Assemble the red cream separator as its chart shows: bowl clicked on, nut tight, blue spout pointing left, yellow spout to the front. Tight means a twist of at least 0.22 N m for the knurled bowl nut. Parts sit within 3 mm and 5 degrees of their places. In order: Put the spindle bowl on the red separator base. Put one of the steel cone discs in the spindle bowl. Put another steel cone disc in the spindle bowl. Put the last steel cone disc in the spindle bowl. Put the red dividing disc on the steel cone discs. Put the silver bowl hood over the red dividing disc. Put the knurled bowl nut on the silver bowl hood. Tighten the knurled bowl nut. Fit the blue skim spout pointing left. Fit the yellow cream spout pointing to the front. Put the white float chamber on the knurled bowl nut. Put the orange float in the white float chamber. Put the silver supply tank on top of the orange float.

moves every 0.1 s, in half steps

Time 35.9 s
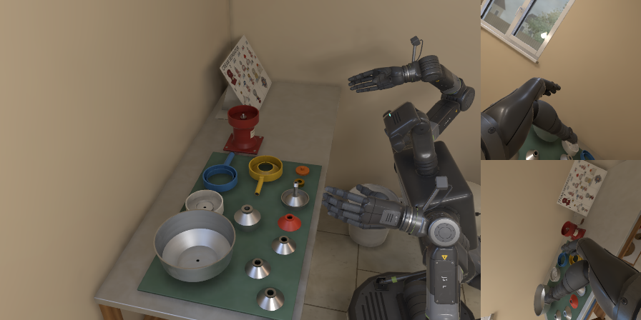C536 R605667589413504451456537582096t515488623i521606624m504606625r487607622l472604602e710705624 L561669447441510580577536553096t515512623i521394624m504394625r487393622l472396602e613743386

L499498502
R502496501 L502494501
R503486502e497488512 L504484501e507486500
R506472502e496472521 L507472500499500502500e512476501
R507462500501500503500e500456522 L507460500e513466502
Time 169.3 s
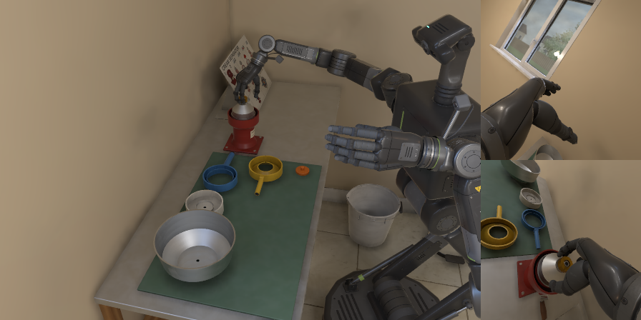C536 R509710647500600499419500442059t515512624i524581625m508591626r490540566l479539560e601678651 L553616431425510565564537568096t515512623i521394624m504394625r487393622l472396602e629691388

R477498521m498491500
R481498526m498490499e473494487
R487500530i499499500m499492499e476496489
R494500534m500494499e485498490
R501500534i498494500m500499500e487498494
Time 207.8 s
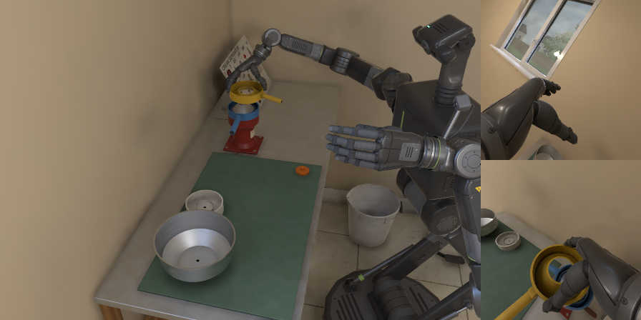C536 R506695634502588453400500495096t516477617i521617618m504617620r488614618l472607600e604677652 L553616431425510565564537568096t515512623i521394624m504394625r487393622l472396602e629691388

R479538572500464500500e421510464
R484552557502468501500t496512504r502491503
R489554538502476501500
R496546521
R499532509503496499500
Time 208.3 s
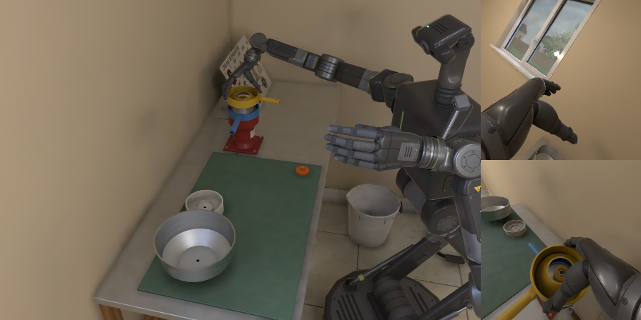C536 R503707646512588454403500474096t515476617i521616618m504617620r488613618l472607600e588680644 L553616431425510565564536568096t515512623i521394624m504394625r487393622l472396602e629691388

R503516502
hold
R501498498
hold
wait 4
R502496497m501490502r502490503
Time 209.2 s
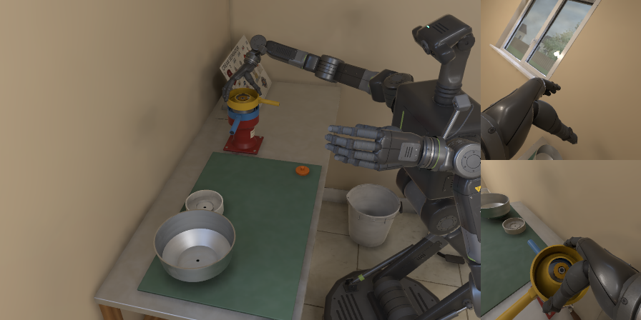C536 R503709646512588455404500474096t515476617i521616618m504617620r488613618l472607600e588680644 L553616431425510565564537568096t515512623i521394624m504394625r487393622l472396602e629691388

hold
hold
hold
R502506501
R501514503
R501514503
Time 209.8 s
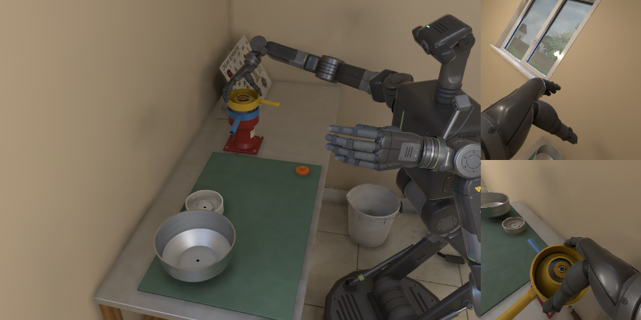C536 R504710646513588455403500474096t515476617i521616618m504617620r488613618l472607600e589681644 L553616431425510565564537568096t515512623i521394624m504394625r487393622l472396602e629691388

R500510500
R500508500
R501508498
R503506499
R503506499
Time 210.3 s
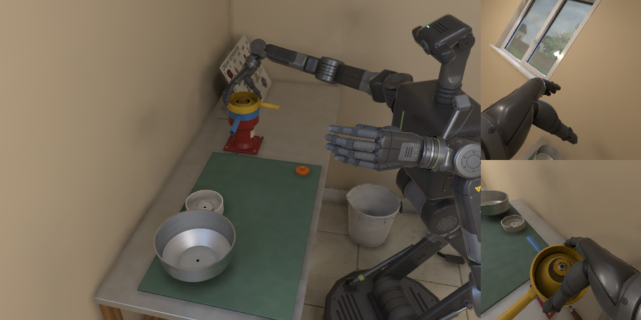C536 R503713646513588455404500474096t515476617i521616618m504617620r488613618l472607600e589682644 L553616431425510565564537568096t515512623i521394624m504394625r487393622l472396602e629691388

hold
hold
Rr502489504
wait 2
Rt499507503i499492503m500495501r501495502
Rt499500500i500501500m499500500r500500499
Rt497499499i500501499m500501499r500501499l500501499
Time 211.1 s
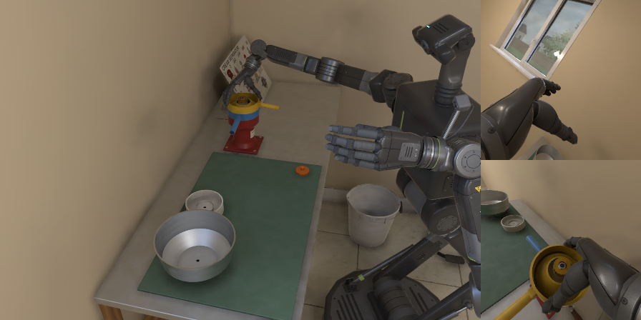C536 R503714646512588455403500474096t516475617i521617618m504617620r488613619l472607600e589682644 L553616431425510565564537568096t515512623i521394624m504394625r487393622l472396602e629691388

Rt499499499i500502499m500502499r500502498l500502498
R501498498t500498498i500501498m500502498r500502499l500503498
Rt498498498i500502498m500502498r500502498l500504498
Rt497492494i500508493m500508493r500510492l500510492
Rt500490491i500511491m500510491r500514489l498514486
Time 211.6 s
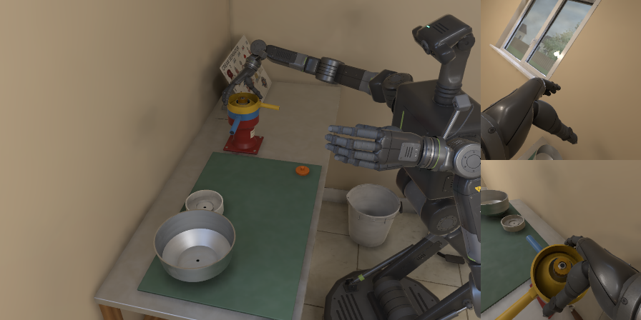C536 R504714646513588455404500474096t513471614i521621614m504622616r488618615l472612597e589682644 L553616431425510565564537568096t515512623i521394624m504394625r487393622l472396602e629691388

Rt502493493m500509492r500512490
Rt502497495r500507494
Ri500501499l499504496
hold
hold
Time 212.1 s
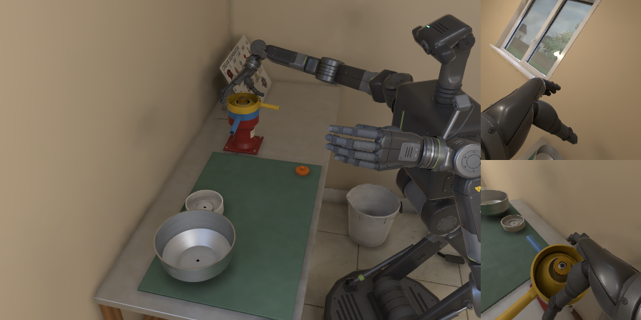C536 R503714646513588455404500474096t515464605i521630607m504631608r487631605l470624584e589682644 L553616431425510565564537568096t515512623i521394624m504394625r487393622l472396602e629691388

Rt500500501
hold
hold
R501482496
R498464489
R497450469500502500500
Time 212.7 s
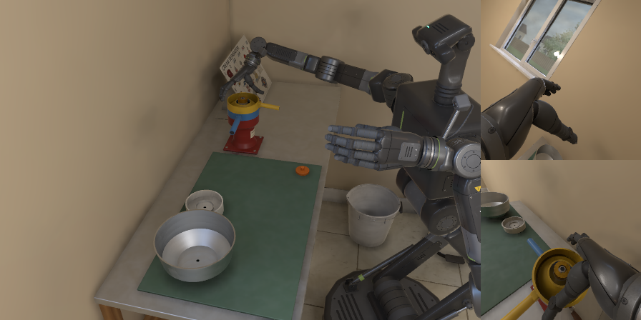C536 R503710645512588455403500474096t515464607i521630607m504631608r487631605l469625583e589681644 L553616431425510565564537568096t515512623i521394624m504394625r487393622l472396602e629691388

R493448445498502499500
R487454422496504499500
R482460404494506498500
R475476397494508498500
R467488394491510499500e488506492
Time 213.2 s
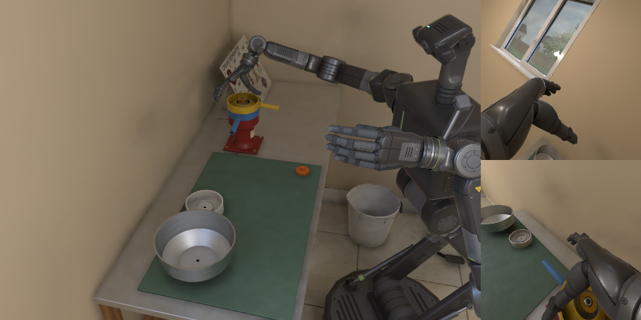C536 R498701623511586451402501479096t515464607i521630607m504631608r488631605l469625583e590682645 L553616431425510565564537568096t515512623i521394624m504394625r487393622l472396602e629691388

R460502394491510499500
R456512396491510499500
R451522400491510499500
R450530405490510501500
R451538407490512501500
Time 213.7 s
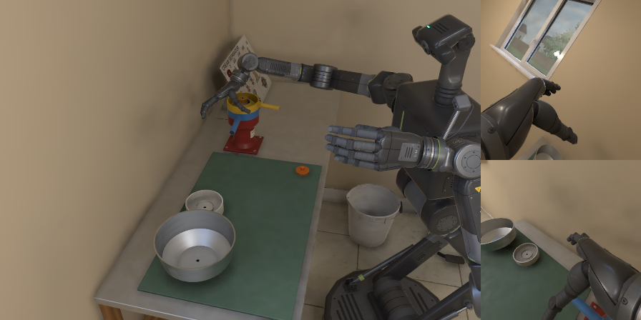C536 R486706597507582443401500488096t515464607i521630607m504631608r488631605l469625583e582686638 L553616431425510565564536568096t515512623i521394624m504394625r487393622l472396602e629691388

R451544410488512499500
R455548412490512501500
R456552414490512501500e467524459
R460554411490512501500
R462556412490512501500
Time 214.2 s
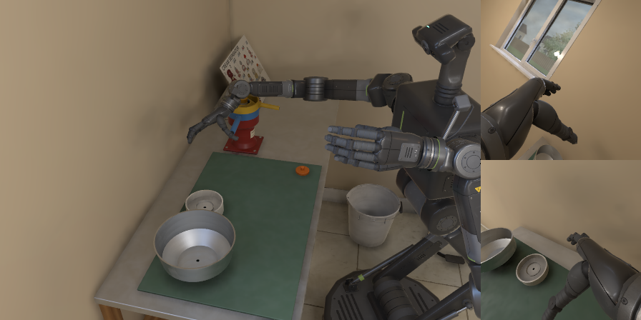C536 R474719574501576435400500498096t515464607i521630607m504631608r488631605l469625583e573693628 L553616431425510565564536568096t515512623i521394624m504394625r487393622l472396602e629691388

R469560410493510500500
R472558412493510500500
R479560412492510502500
R486562416492510502500
R491556427494508501500
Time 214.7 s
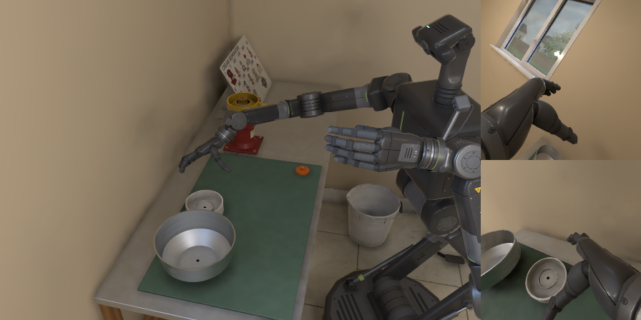C536 R467735550496571430400501506096t515464607i521630607m504631608r488631605l469625583e567702614 L553616431425510565564536568096t515512623i521394624m504394625r487393622l472396602e629691388

R497552440496506502500
R499544458e493516474
R500534474
R500516493
hold
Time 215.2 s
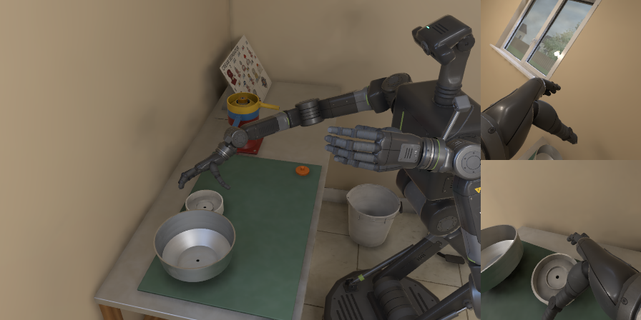C536 R466744542494571429400500508096t515464607i521630607m504631608r488631605l469625583e565706607 L553616430425510565564536568096t515512623i521394624m504394625r487393622l472396602e629691388

hold
R502496501
hold
hold
R502498501
hold
R502498504
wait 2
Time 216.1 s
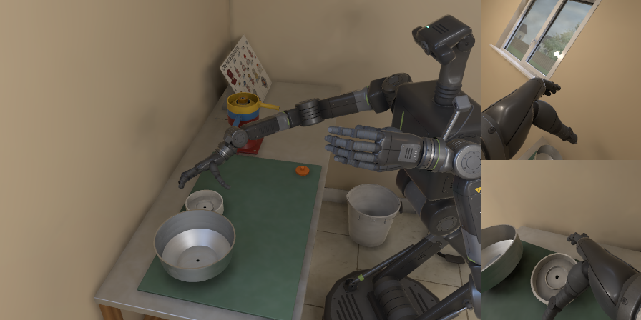C536 R466744542494571430400500508096t515464607i521630607m504631608r488631605l469625583e565706607 L553616430425510565564536568096t515512623i521394624m504394625r487393622l472396602e629691388

hold
R502514489
R503528478
R502538475
R502536479
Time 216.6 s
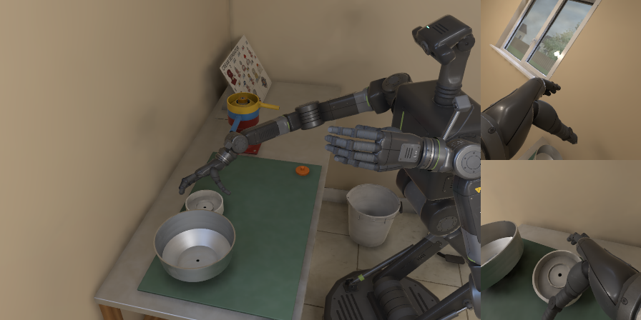C536 R467749539494571429400500508096t515464607i521630607m504631608r488631605l469625583e565709604 L553616431425510565564536568096t515512623i521394624m504394625r487393622l472396602e629691388

R502534487
R502528489
R502514497
hold
hold
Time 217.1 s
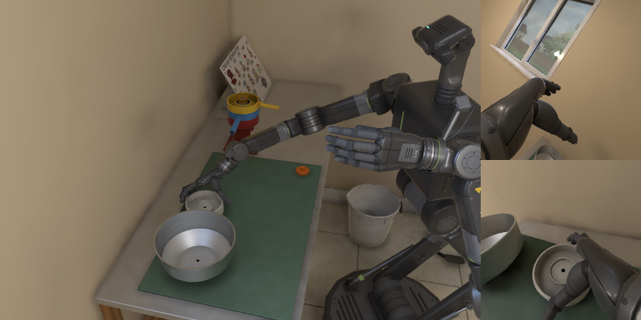C536 R467755536494571430400500508096t515464606i521630607m504631608r488631605l469625583e565711600 L553616430425510565564536568096t515512623i521394624m504394625r487393622l472396602e629691388

hold
Rt500505505i500495505m500495505r500494505l501496505
hold
Ri500495505m500494505l501497504
Rt500504503i500493505m500494504r500495504l501498503
Ri500493505m500494504r500495504l501497503
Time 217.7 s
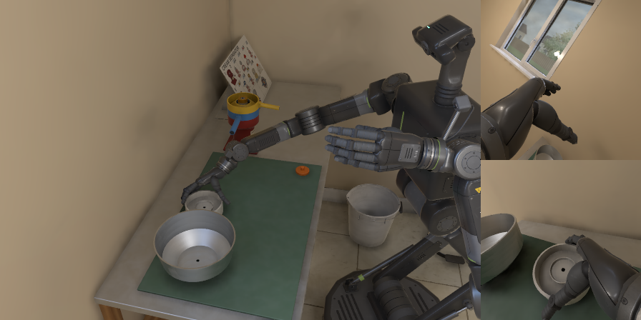C536 R467755536494571430400500508096t516468611i521623613m504623615r488623611l471621589e565711600 L553616430425510565564536568096t515512623i521394624m504394625r487393622l472396602e629691388

Rt500504503i500493505m500494504r500495504l501496504
Rt499504502i500499500m500500499r500495504l501496504
Rt499504503r500495504
Rt499501501i499497502m500499501r500494504l500495504
Rt499505503i499491505m500496503r500498501l500494505
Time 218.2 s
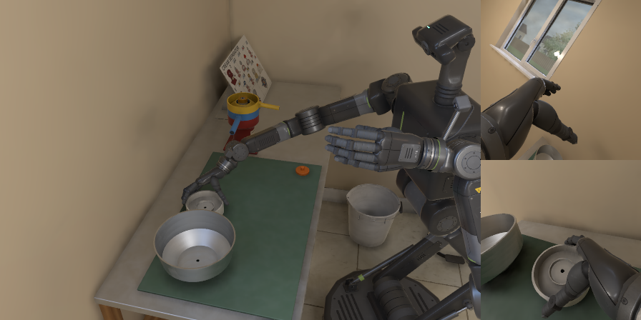C536 R467755536494571430400500508096t516471614i521620616m504621616r488617616l472614595e565711600 L553616430425510565564536568096t515512623i521394624m504394625r487393622l472396602e629691388

Rt500513506i499488506m500493503r500495502
Rt500519508i499488505m500493502r500495502
hold
Rt500520507i499487505m500492503l500497502
Rt499519507i499486506r500495502
hold
Rm500491503r500494502
R501498503
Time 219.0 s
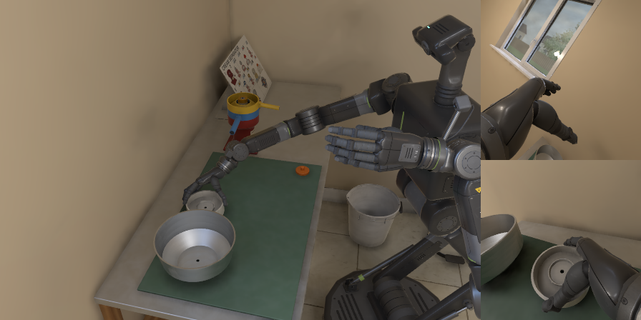C536 R467755536493571430400499508096t517477617i522618618m504618618r487616617l472608599e565711600 L553616430425510565564536568096t515512623i521394624m504394625r487393622l472396602e629691388

R502486504
R503468509
R506446523498500499500t497516505
R511432538
R518424553
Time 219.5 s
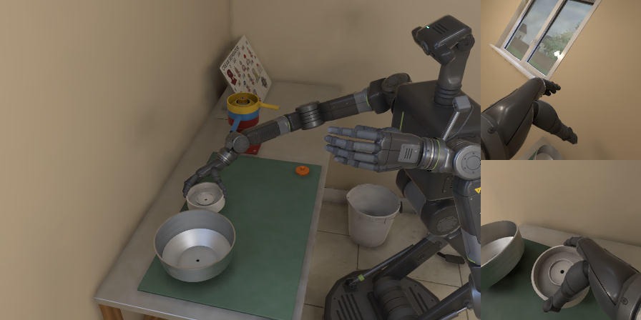C536 R468746541494570429400500509096t516477617i521618618m504618619r487615617l472608599e566708607 L553616430425510565564536568096t515512623i521394624m504394625r487393622l472396602e629691388

R522420565
R523418573e521462569
R524418576
R526420577t497515505i500487505m501490503r501494502
R529424579
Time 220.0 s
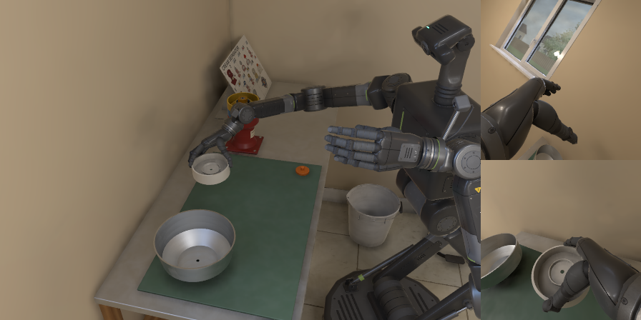C536 R473726559494570429400500509096t516478617i521618618m504618619r487616617l472608599e572699624 L553616431425510565564536568096t515512623i521394624m504394625r487393622l472396602e629691388

R528424581
R528426581
R529428584
R530430585
R530432585
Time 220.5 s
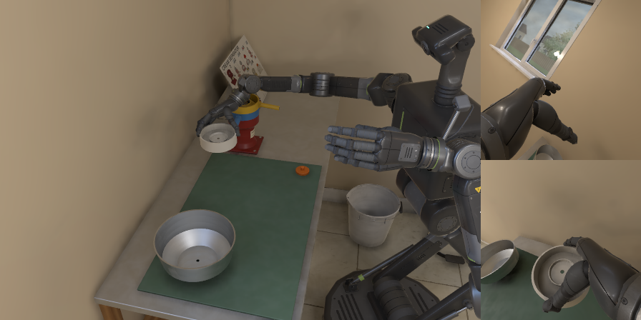C536 R481708580494570429400500509096t516477617i522617618m504618619r487616617l472608599e581692636 L553616431425510565564536568096t515512623i521394624m504394625r487393622l472396602e629691388

R530434585t497514505i499487505r501493503
R531438588e533464534
R531440590
R534446594i499488504r501492503
R535454593
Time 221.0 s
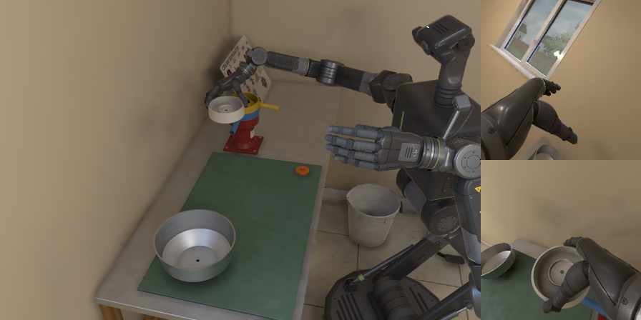C536 R488692603494570429400500508096t515476617i522617618m504617619r487615617l472608599e590684644 L553616431425510565564536568096t515512623i521394624m504394625r487393622l472396602e629691388

R536462598
R536470601
R536482601
R536496601t499515504r501492503
R534516597
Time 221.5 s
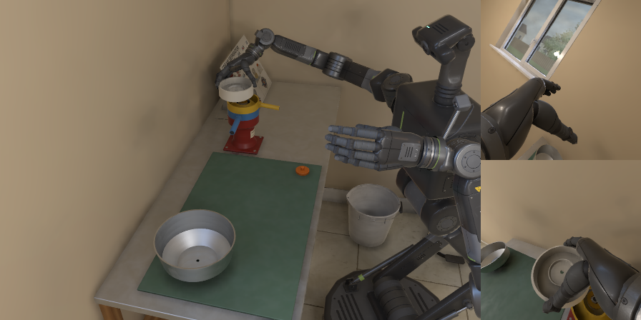C536 R498687629494570429400500508096t515477617i521617618m504617619r487615618l472608599e597680649 L553616431425510565564537568096t515512623i521394624m504394625r487393622l472396602e629691388

R531530590
R524540569t497513504m500489503r501490503
R518542548
R511536527
R506526513
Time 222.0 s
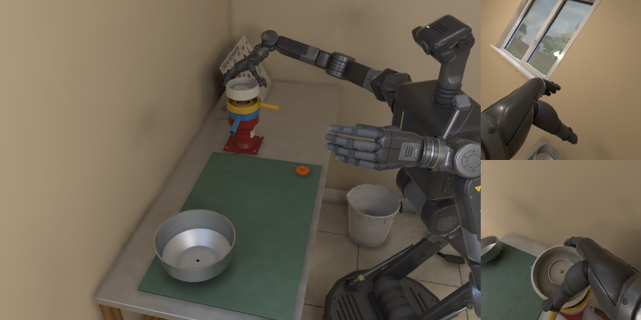C536 R503696646494570429400500508096t517478617i521618617m504618619r487615618l472608599e600681651 L553616431425510565564537568096t515512623i521394624m504394625r487393622l472396602e629691388

R501514503
Rt496512504m501489503r502490503
hold
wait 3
Rt495512504
R501498496
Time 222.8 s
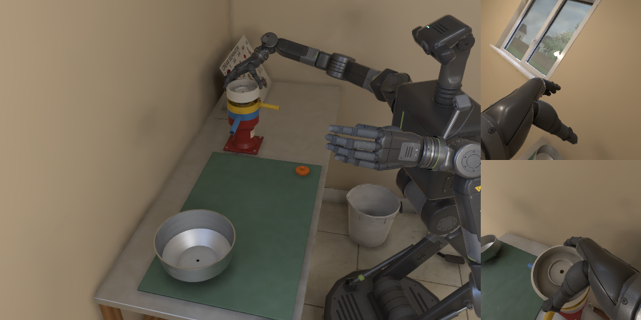C536 R503699646494570429400500508096t516477617i521617617m504618619r487615618l472608599e600681650 L553616431425510565564537568096t515512623i521394624m504394625r487393622l472396602e629691388

hold
R501496496
hold
hold
hold
R501506503
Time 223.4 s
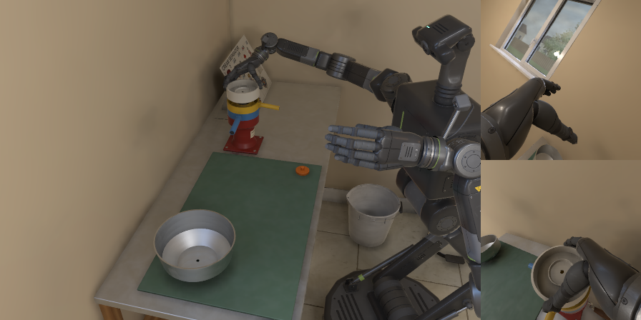C536 R503698646494570429400500508096t515477617i521617617m504617619r487615618l472608599e601681651 L553616431425510565564537568096t515512623i521394624m504394625r487393622l472396602e629691388

R499516504
R499518504
R500512500
R501508498
R501508498
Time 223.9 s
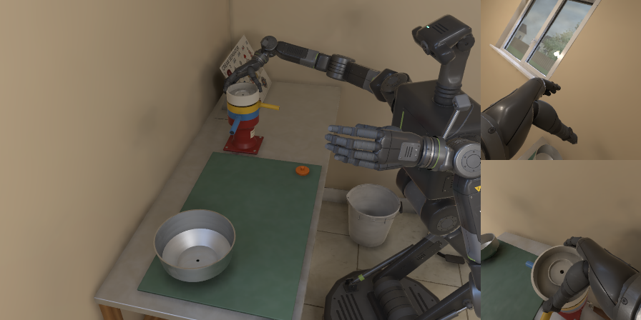C536 R503703647494570429400500508096t515477617i521617617m504617619r487615618l472608599e601683650 L553616431425510565564537568096t515512623i521394624m504394625r487393622l472396602e629691388

R501508498t497511504i499489505
R501508498
hold
hold
hold
Rt502509504i499492503m500492502r501492503
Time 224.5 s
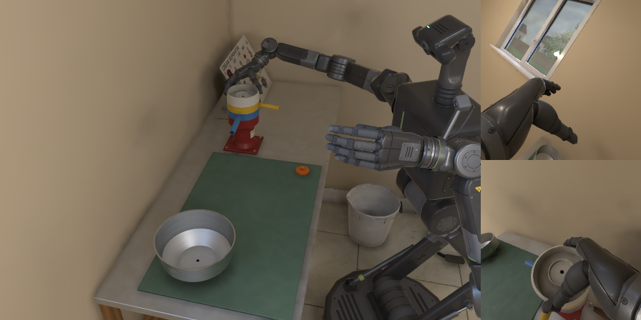C536 R503704647494570429400499508096t515476617i522617618m504617619r488615618l472608599e601683650 L553616431425510565564537568096t515512623i521394624m504394625r487393622l472396602e629691388

Rt498503501i499497501m500497501r500497501
Rt499500500i500501500m500501500r500501500l500501500
Rt498499499i500501499m500502499r500502499l500502499
Rt502497498i500501499m500502498r500502499l500502498
Rt504496497i500501498m500502498r500502498l500502498
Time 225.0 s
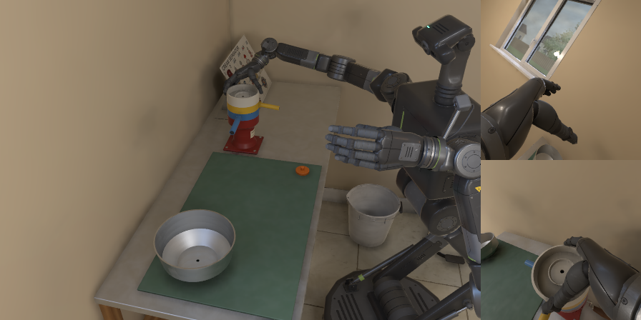C536 R503704647494570429400500508096t516474616i522619617m504620618r488617617l472610598e601683651 L553616431425510565564537568096t515512623i521394624m504394625r487393622l472396602e629691388

Rt499495496i499506495m500505495r500503497l501504497
Rt497491490i499511490m500509492r500507493l498514487
Rt497492492m500509491r500512490l497514487
Rt499495495m500506494
Rt500498498r500507494l499504495
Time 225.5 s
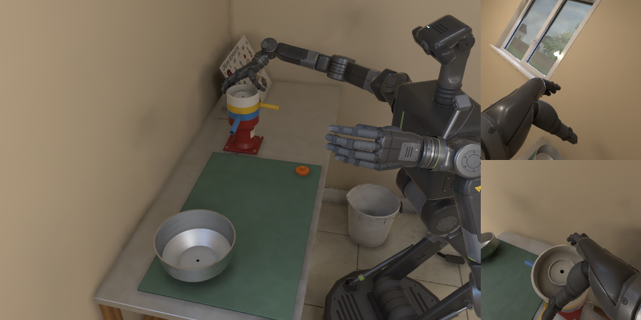C536 R503704647494570429400500508096t515464607i521630607m504630609r487628607l470622587e601683650 L553616431425510565564537568096t515512623i521394624m504394625r487393622l472396602e629691388

Ri500499500l499503496
hold
hold
R501486503
R500470507i500501500e494486498
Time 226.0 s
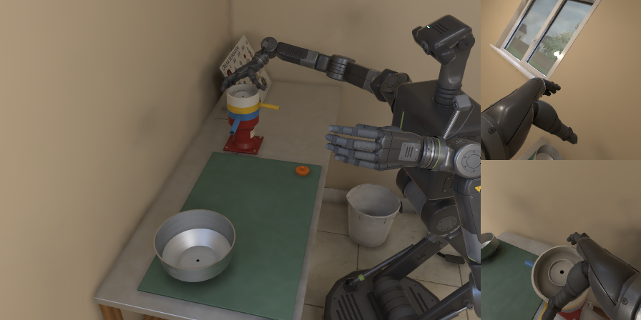C536 R503703647494570429400500508096t515463606i521629607m504630608r487631604l470624585e601683650 L553616431425510565564537568096t515512623i521394624m504394625r487393622l472396602e629691388

R501454513
R502442518
R503436521
R502432523
R501440520
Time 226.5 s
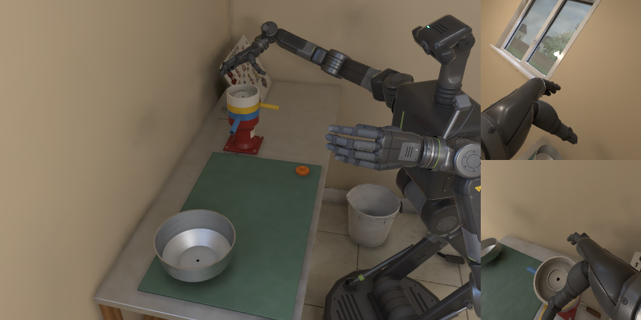C536 R504688653494570429400500508096t515463606i521630607m504630608r487631604l470624585e595678648 L553616431425510565564537568096t515512623i521394624m504394625r487393622l472396602e629691388

R502452516
R502472508
hold
hold
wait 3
Rt500503503i499497504m499493503r500498501
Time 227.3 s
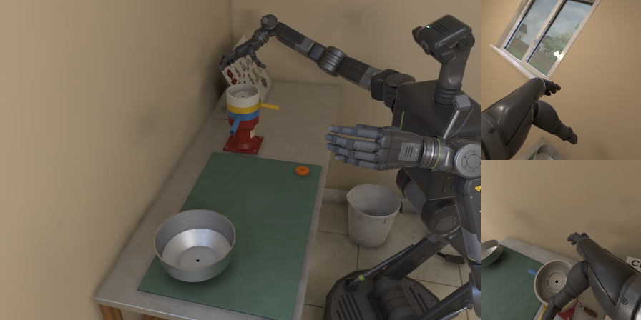C536 R504683655494570429400500508096t515463606i521630607m504630608r487631604l470624585e591674646 L553616431425510565564537568096t515512623i521394624m504394625r487393622l472396602e629691388

Rt501509509i497489510m499461507r499480508l500494507
Rt500517514i495482514m500428491r500434503l504460521
Rt500519513i495482512m502425468r502418477l508425505
Rt500517509i497484508m503451460r503433454l509424471
Rr503470459l505455457
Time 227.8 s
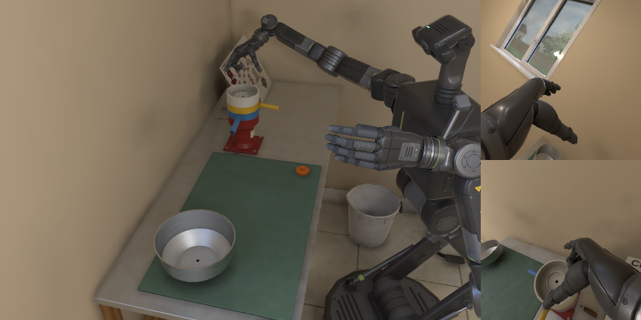C536 R504683655494570429400500508081t515483621i516610622m505548585r489547588l476551593e591674646 L553616431425510565564537568096t515512623i521394624m504394625r487393622l472396602e629691388

Rt500505502l502487470
hold
Rr500500498l501500498
Rl501500498
R504502493t500509501i500488502l501500496
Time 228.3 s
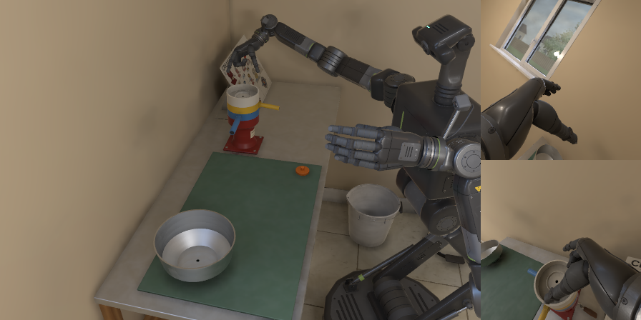C536 R504683655494570429400500508072t515488623i515606623m506543574r490540567l479539562e591674646 L553616431425510565564537568096t515512623i521394624m504394625r487393622l472396602e629691388

R514510483t500512501i500483502l500500497
R527518470503498499500t500512501i500483501
R541522453504490501500t500511500i500487500
R552522436507484500500t500513500i500488500
R562522421510478499500t500513500i500487500
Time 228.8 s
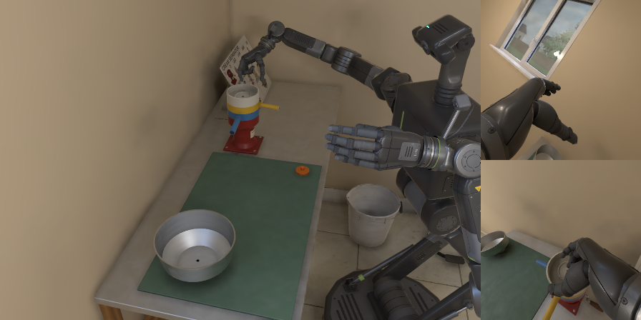C536 R513689644500573432400500501040t515508624i515581625m506543574r490540566l479539560e606677653 L553616431425510565564537568096t515512623i521394624m504394625r487393622l472396602e629691388

R567524413512472501500t500512500i500488500
R569526411512470501500t500511500i500493500
R567534413513468502500t500510500i500496500
R565542416515466503500t500501500i500499500
R563554419514466504500t500503499i500492499m500500499r500500499l500500499
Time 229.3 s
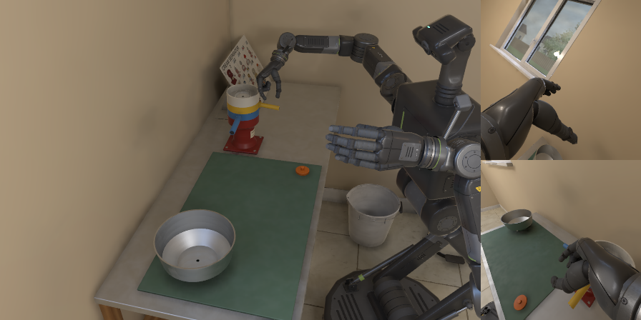C536 R531699622516581444404500473023t515520624i516572625m506543574r490540566l479539560e623666657 L554616431425510565564537568096t515512623i521394624m504394625r487393622l472396602e629691388

R557564425514466504500t499500500i500499500m500501500r500500499
R551574433514466507500t500504500i500498500r501500500
R546582437514464507500t500504500i500497500r500500501
R542588444513466506500t501513498i501486497m500500498r500500498l501500498
R539594449512468508500t500501500i500499500m500499500r499500500l501500501
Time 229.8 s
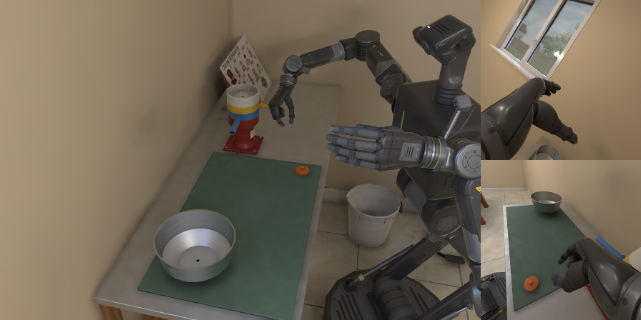C536 R544720606525588461416500446010t515528623i516562624m506544573r490540565l479539558e625664657 L554616431425510565564537568096t515512623i521394624m504394625r487393622l472396602e629691388

R535596454512470508500i499504501
R534598456510472507500r500500501
R530592462507478507500m500500501
R525582469506484506500
R521568476504490505500
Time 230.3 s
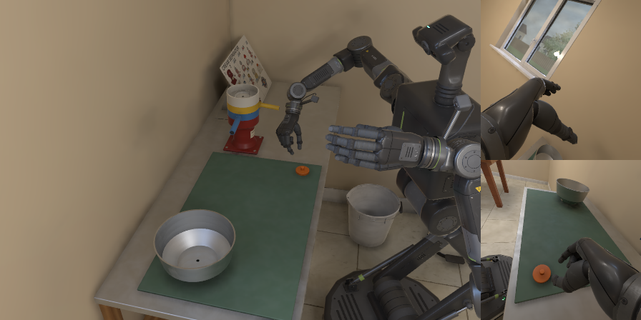C536 R553744597527592473429500430017t515524624i515569626m506543574r490540566l479539560e621669657 L554616431425510565564537568096t515512623i521394624m504394625r487393622l472396602e629691388

R517552482
R511532488
R506514494
hold
hold
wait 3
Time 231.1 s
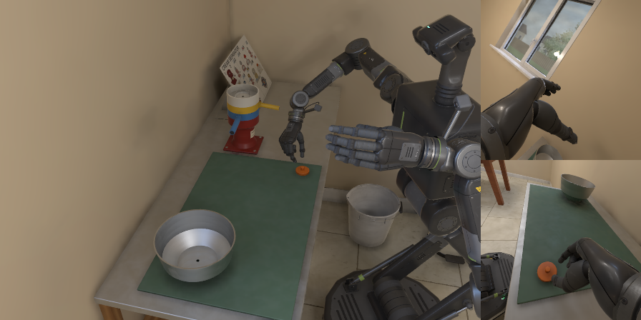C536 R555750595526593473429500429017t515524624i515569626m506543574r490540566l479539560e619672657 L554616431425510565564537568096t515512623i521394624m504394625r487393622l472396602e629691388

hold
R497500501
R496500502
hold
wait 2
R508508491
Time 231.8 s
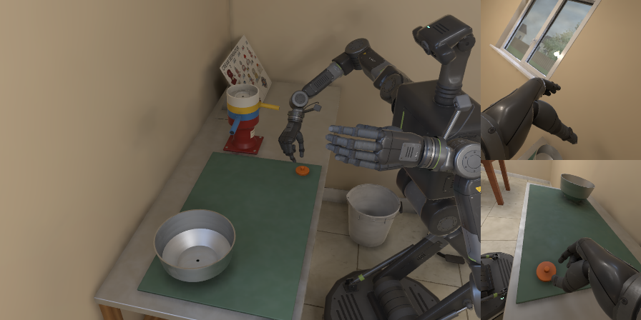C536 R554750595526593473429500429017t515524624i515569626m506543574r490540566l479539560e619672657 L554616431425510565564537568096t515512623i521394624m504394625r487393622l472396602e629691388

R515518481
R519524479
R515526484
R511526488
R506522492
